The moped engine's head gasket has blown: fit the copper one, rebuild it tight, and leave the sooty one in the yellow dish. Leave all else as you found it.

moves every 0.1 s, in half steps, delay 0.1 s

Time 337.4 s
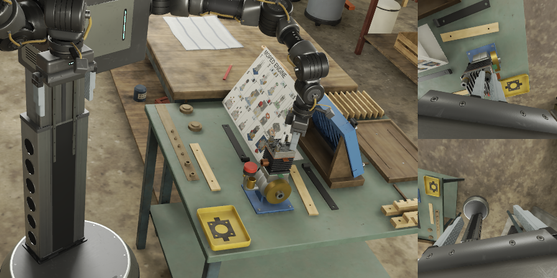C534 R449677522500600500429500430110e391609546 L608763634500600500479500402012e579675684

hold
hold
L500500500500526500500e499490498
L500500500500572500500
L500500500500610500500
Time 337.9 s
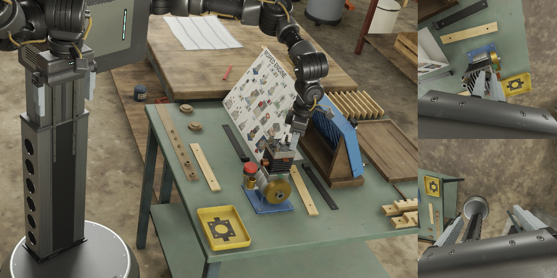C534 R449677522500600500429500430110e391610546 L608763634500600500468500405012e579675684

L500500500500626500500e497476495
L500500500500626500500
L500500500500626500500
L500500500500626500500
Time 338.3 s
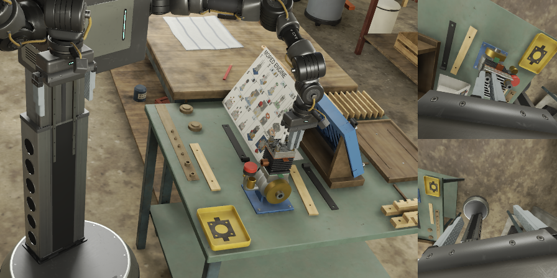C534 R449677522500600500429500430110e391609546 L608763634500600500408500461012e579670683

L500500500500626500500e500498500
L500500500500626500500
L500500500500626500500e501502502
L500500500500626500500e500500500
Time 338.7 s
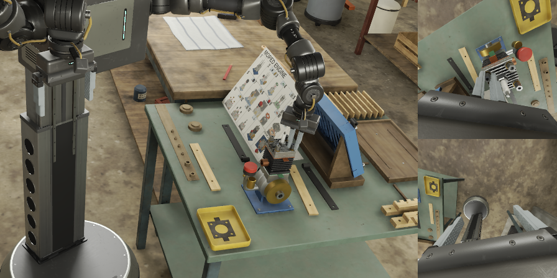C534 R449677522500600500429500430110e391609546 L608763634500600500411500545012e579669682

L500500500500626500500
L500500500500626500500e500500500
L500500500500628500500e501504502
L500500500500628500500
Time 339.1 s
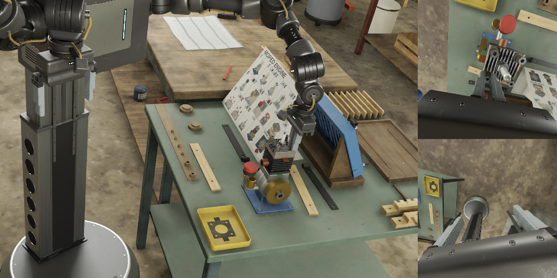C534 R449677522500600500429500430110e391609546 L608763634500600500477500597012e578668682

L500500500500628500500e500500500
L500500500500626500500e500502500
L500500500500628500500e501506502
L500500500500626500500
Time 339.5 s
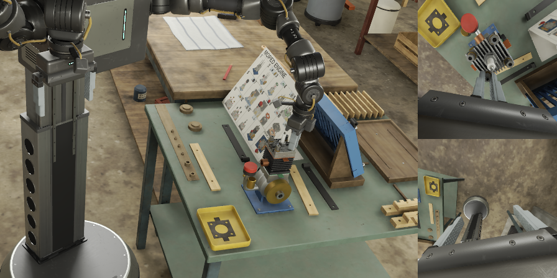C534 R449677522500600500429500430110e391609546 L608763634500600500560500580012e578669682

L500500500500626500500e500500500
L500500500500626500500e501504502
L500500500500626500500
L500500500500626500500e500498500
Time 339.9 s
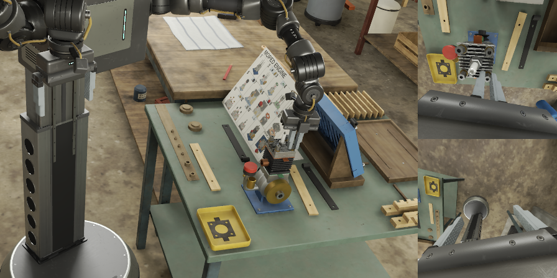C534 R449677522500600500429500430110e391609546 L608763634500600500600500505012e579669682

L500500500500626500500e501504502
L500500500500600500510
L500500500500554500509
hold
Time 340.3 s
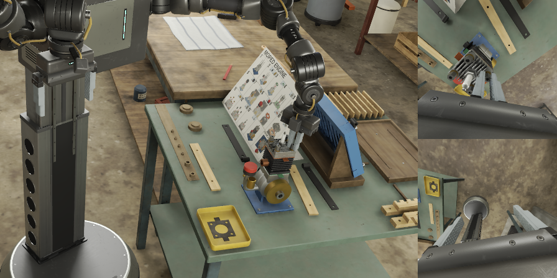C534 R449677522500600500429500430110e391609545 L608763634500600500576500435012e579669682

hold
hold
hold
L498498501500474500500
L498498501500428500500
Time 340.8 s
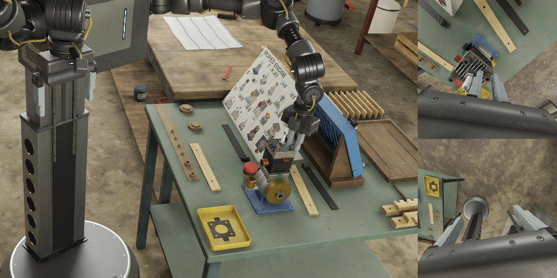C534 R449677522500600500429500430110e391609545 L608763634500600500575500434021e578668682

L500500500500390500500
L500500500500376500500
L500500500500372500500
L500500500500374500500e503512505
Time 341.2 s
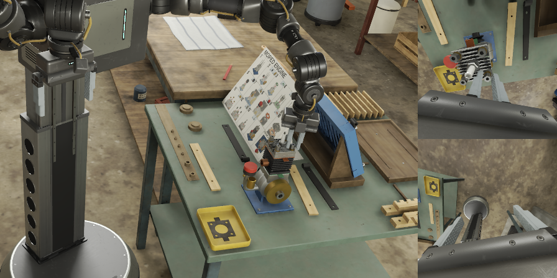C534 R449677522500600500429500430110e391609545 L608763634500600500600500501021e579672683

L500500500500374500500
L500500500500374500500e501500502
L498500501500374500500
L500498500500374500500e501496502
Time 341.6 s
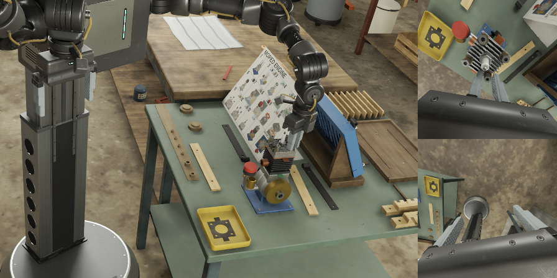C534 R449677522500600500429500430110e390609545 L608763634500600500563500577021e579674684

L501500502500374500500e500494500
L500500500500374500500
L498500501500374500500e497502499
Re501504502 L500500500500374500500e499500498
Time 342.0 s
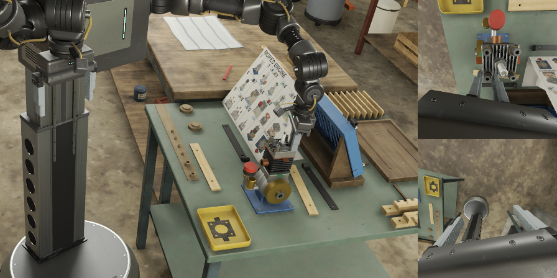C534 R449677522500600500429500430110e390609545 L608763634500600500482500598021e579674684

L500498500500374500500e498496496
L500498500500374500500e500496500
L498502501501374502500e502500499
L500500500500374500500e500496500
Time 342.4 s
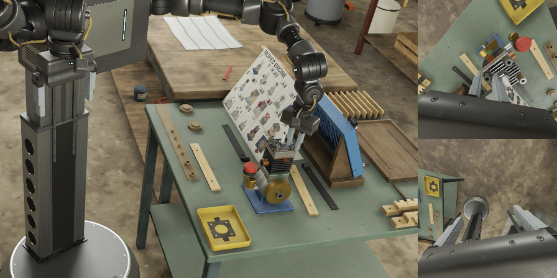C534 R449678522500600500429500430110e391610546 L608764634500600500413500549021e579674684

L500498500500374500500
L498502501500374500500e501502502
L500498500500374500500e501496502
L500500500500374500500e500494500
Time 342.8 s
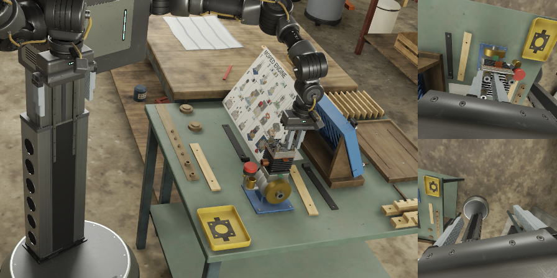C534 R449677522500600500429500430110e391610546 L608763634500600500406500465021e579674684

L500502500500374500500
L500498500500374500500e500502500
L499500503501398502479
L500500500498446501500
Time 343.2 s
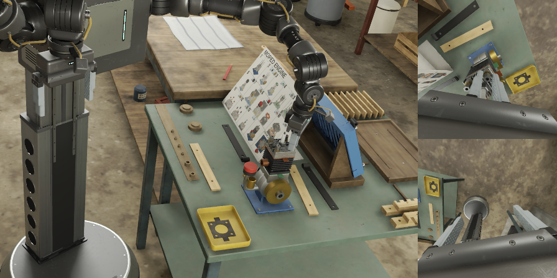C534 R449677522500600500429500430110e391610546 L608763634500600500472500404021e579674684

hold
L500500500
L500500500500500500500
hold
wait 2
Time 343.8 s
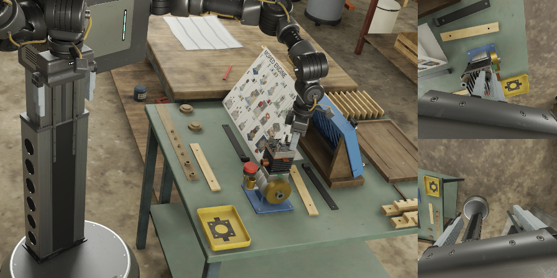C534 R449677522500600500429500430110e391610546 L608763634500600500479500402012e579675684

L500500500500550500500
L500500500500598500500e497480495
Re499498498 L500500500500624500500
L500500500500624500500
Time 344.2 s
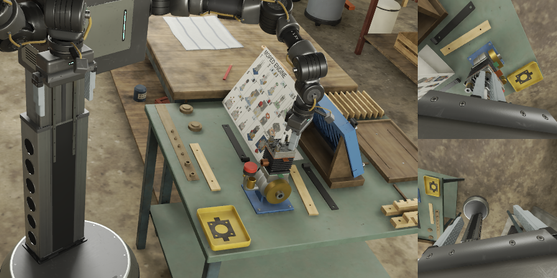C534 R449677522500600500429500430110e391610546 L608763634500600500441500419012e579673684

L500500500500626500500
L500500500500626500500
L500500500500626500500e499496498
L500500500500628500500
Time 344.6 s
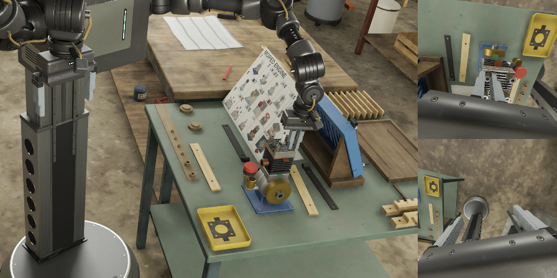C534 R449677522500600500429500430110e391610545 L608763634500600500400500504012e578668682

L500500500500626500500e501504502
L500500500500626500500
L500500500500624500500e501504502
L500500500498626501500e501506502
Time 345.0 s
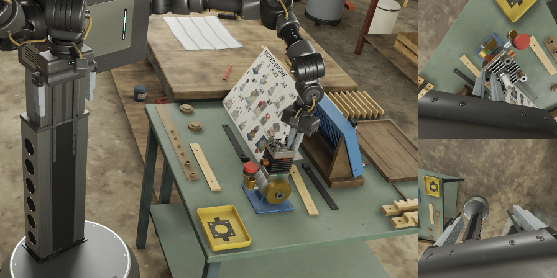C534 R449677522500600500429500430110e391609545 L608763634500600500430500572012e578668682

L500500500498626501500
L500500500498628501500e501500506
L500500500500628500500
L500500500500626500500e501502502
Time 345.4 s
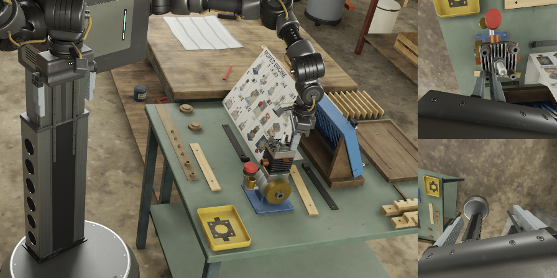C534 R449677522500600500429500430110e391610546 L608763634500600500510500599012e578668682

L500500500500626500500e502506504
L498500501500626500500
L498500501500626500500e500500500
L498500501500628500500e500500500
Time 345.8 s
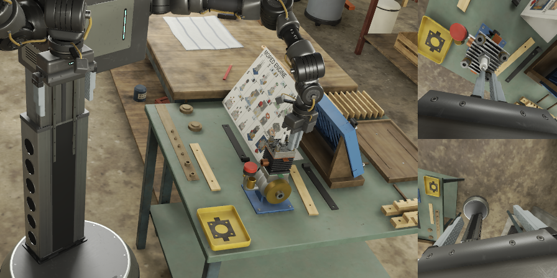C534 R449677522500600500429500430110e391610545 L608764634500600500583500556012e578669682

L500500500500626500500
L500500500500626500500e500500500
L500500500500626500500e501506502
L500500500500620500510
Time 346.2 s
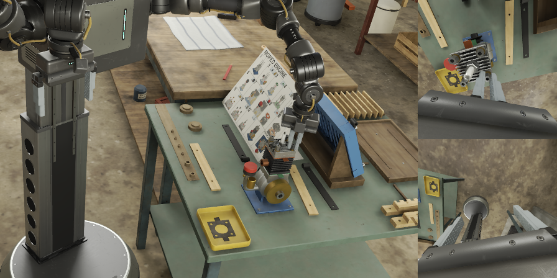C534 R449677522500600500429500430110e391610545 L608764634500600500593500463012e579669682

L500500500500578500509
L500500500500534500500
hold
L500500500500492500500
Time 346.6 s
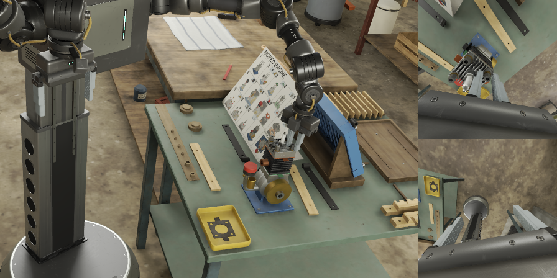C534 R449677522500600500429500430110e391610546 L608764634500600500574500433021e578668682

L500500500500450500500
L498500501500406500500
L498500501500380500500
L501498502500376500500
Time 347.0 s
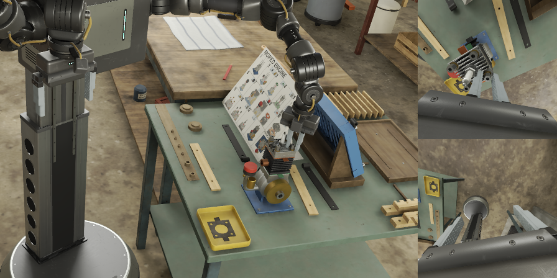C534 R449677522500600500429500430110e391610546 L608764634500600500595500469021e579670682

L500500500500374500500
L500500500500374500500e502514504
L500500500500374500500
L500498500500374500500e501500502
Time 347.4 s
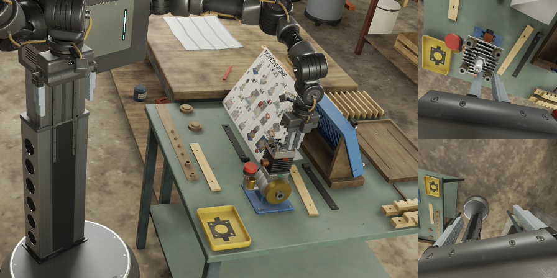C534 R449677522500600500429500430110e391610546 L608764634500600500585500552021e579674684

L500500500500374500500e501494502
L500500500500374500500
L498500501500374500500e501496502
L500500500500372500500
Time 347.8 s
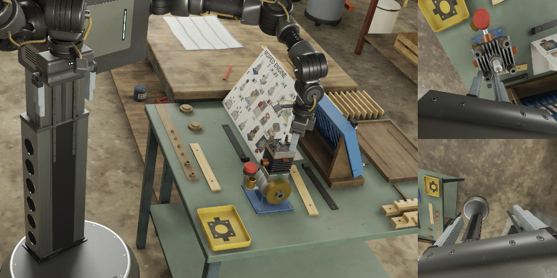C534 R449677522500600500429500430110e391610545 L608764634500600500504500600021e579674684

L500498500500374500500e500494500
L499502503501374502500e499500498
L500498500500374500500e500494500
L500500500500374500500e500498500
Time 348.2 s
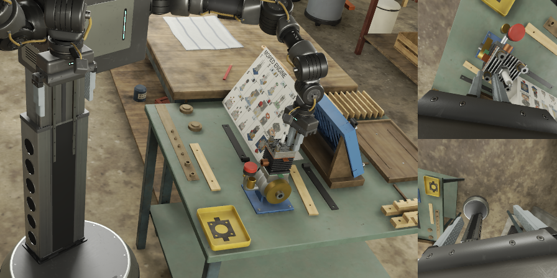C534 R449677522500600500429500430110e391610545 L608764634500600500433500575021e579674684

L500500500500372500500
L500500500500374500500e500502500
L500500500500374500500e500498500
L499498498500372500500e497496495
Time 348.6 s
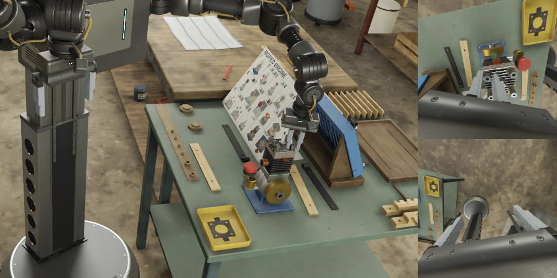C534 R449677522500600500429500430110e391610545 L608764634500600500400500497021e579674684

L498500501501374502500e500498500
L500498500500374500500e501498502
L500498500500374500500
L500500500500380500479e499504498
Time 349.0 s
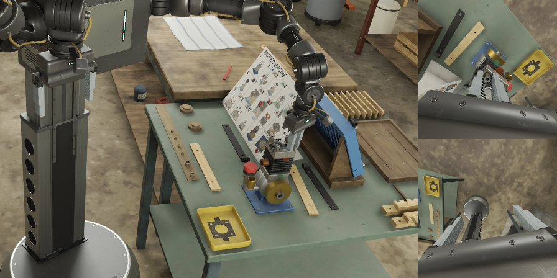C534 R449677522500600500429500430110e391610546 L608763634500600500438500422021e579674684

L499502503500422500500
L500500500500468500500
hold
L500498500500508500500
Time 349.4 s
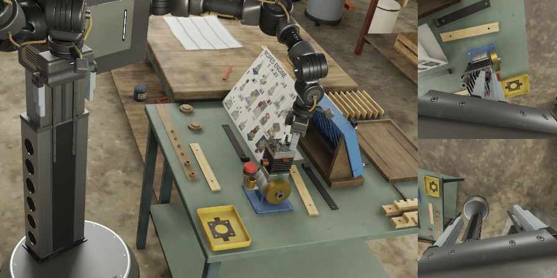C534 R449677522500600500429500430110e391610546 L608764634500600500479500402012e579674684

L500498500500550500500
L500500500500596500500e499478498
L500500500500624500500
L500500500500628500500
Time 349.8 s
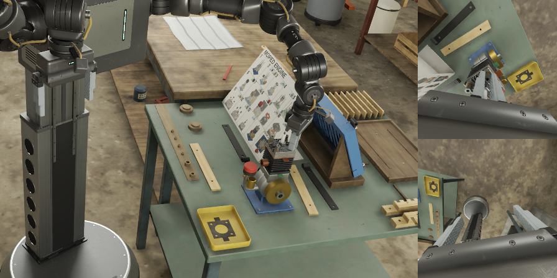C534 R449677522500600500429500430110e391610546 L608764634500600500440500420012e579673683

L500500500500628500500
L500500500500630500500
L500500500500628500500e499494498
L500500500500628500500e500500500
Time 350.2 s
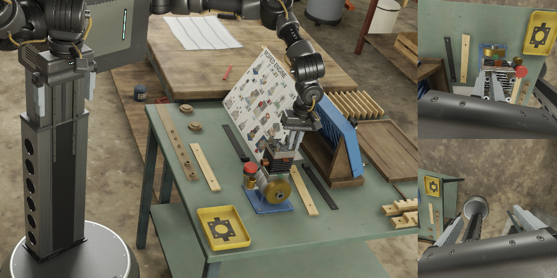C534 R449677522500600500429500430110e391610545 L608764634500600500400500497012e578669682

L500500500500628500500e501504502
L500500500500630500500e500500500
L500500500500630500500e500498500
L500500500500630500500e500500500
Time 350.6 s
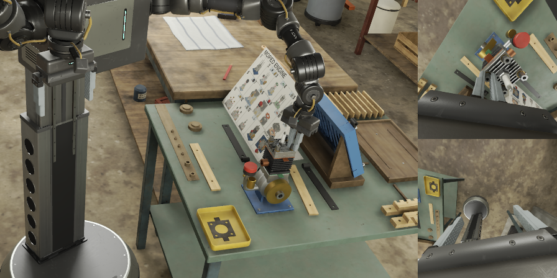C534 R449677522500600500429500430110e391610545 L608764634500600500434500575012e579669682

L500500500500630500500e500500500
L500500500500630500500e500500500
L500500500500630500500e501504502
L500500500500628500500
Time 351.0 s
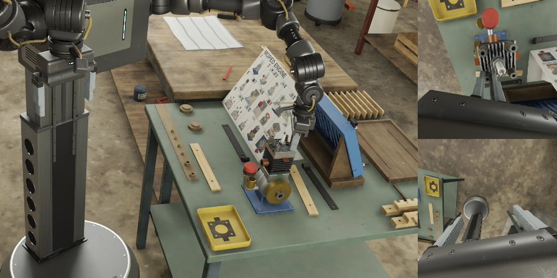C534 R449677522500600500429500430110e391610545 L608764634500600500518500598012e578669682

L500500500500628500500e500498500
L500500500500630500500e500500500
L500500500500632500500e501506502
L500500500500628500500
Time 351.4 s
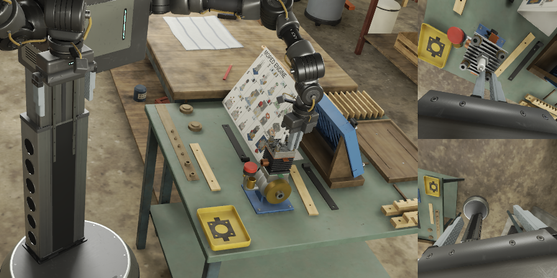C534 R449677522500600500429500430110e391609545 L608764634500600500588500548012e579669682

L500500500500620500500e500500500
L500500500500610500500
L500500500500590500500e501506502
L500500500500572500500
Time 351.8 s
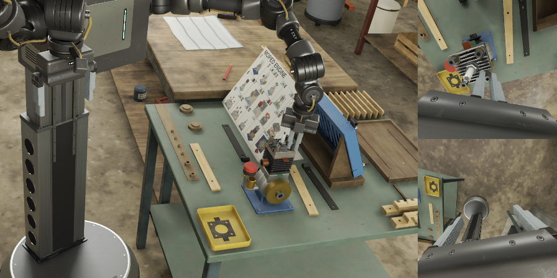C534 R449677522500600500429500430110e391610545 L608764634500600500596500472012e578669682

L500500500500544500500
hold
hold
hold
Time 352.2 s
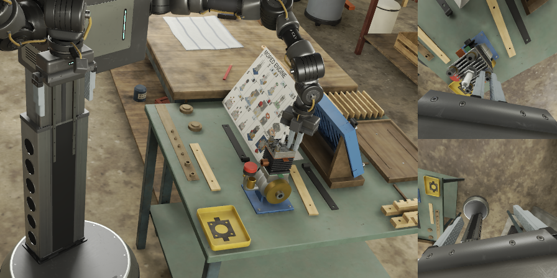C534 R449677522500600500429500430110e391610545 L608764634500600500586500450012e578669682

L500500500500502500510
L500500500500502500508
hold
hold
L498498501
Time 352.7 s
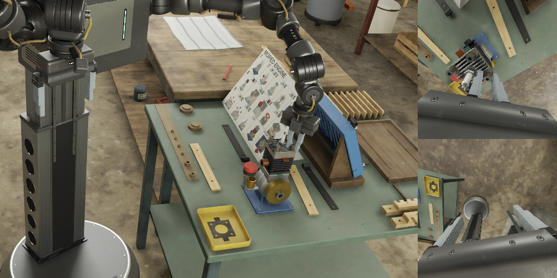C534 R449677522500600500429500430110e391610545 L608764634500600500586500449020e578669682

hold
hold
hold
L500490500
L500476500
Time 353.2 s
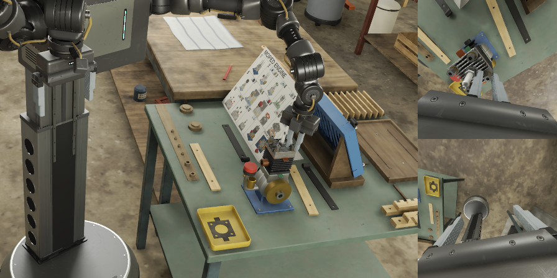C534 R449677522500600500429500430110e391610545 L608764634500600500586500449020e578669682

L500454500
L498436501
L498422501
L493420504
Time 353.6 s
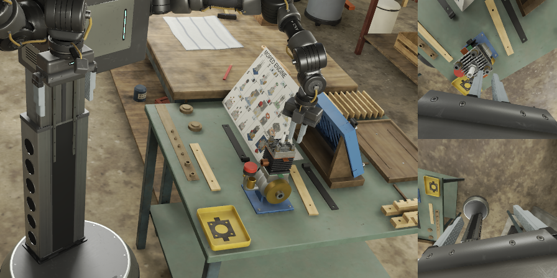C534 R449677522500600500429500430110e391610545 L608754634500600500586500449020e578664683

L482430505
L471442508
L462458513
L458470515
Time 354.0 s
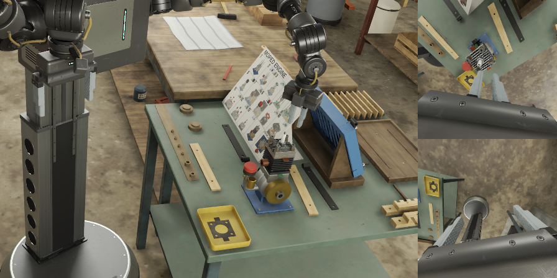C534 R449677522500600500429500430110e391610545 L604740635500600500586500449020e577655687

L463482512e497478524
L475488508500500500540e496478513
L488496504501500502540
L496498500501500502540
